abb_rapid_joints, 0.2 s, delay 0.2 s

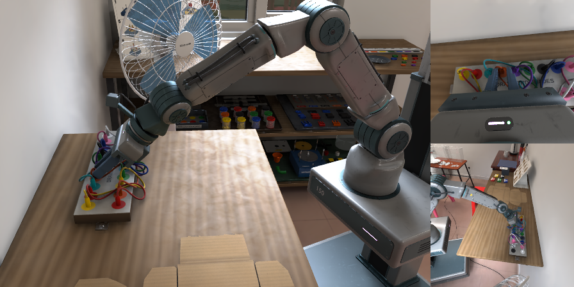R joints 5 34 -3 86 -27 17 36, 772 -124 48, 67 -24 -70, -34 -94 0, 19. Torso joints 303. Camera 869 646 545, -38 -78 -50, -90 43 2
MoveAbsJ [5.4,34.1,-2.6,85.9,-27.1,17.1,35.7], vmax, fine, tool0;
g_MoveTo 18.7;
Set_torso [302.7];

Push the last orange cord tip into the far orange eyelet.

MoveAbsJ [10.9,29.8,5.5,85.1,-24.1,27.2,30.6], vmax, fine, tool0;
